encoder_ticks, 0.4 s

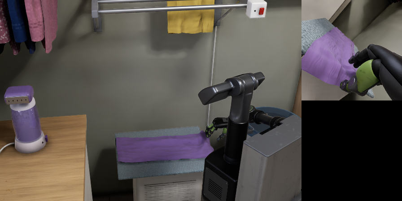R joints 124 94 41 81 -25 -60 -92, 458 -350 63, 26 32 -91, 57 71 41, 46, tips 16 19 113, 26 81 114, 7 82 114, -12 47 63, -26 44 58. Torso joints 466. Camera -579 814 1149, 70 -52 -50, -60 -80 -1
3462,3117,2509,2968,1767,1371,1005,46,16,19,113,26,81,114,7,82,114,-12,47,63,-26,44,58,466

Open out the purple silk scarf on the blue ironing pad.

3436,3088,2453,2975,1869,1451,937,55,16,13,113,26,87,113,7,87,114,-12,47,63,-26,44,58,466
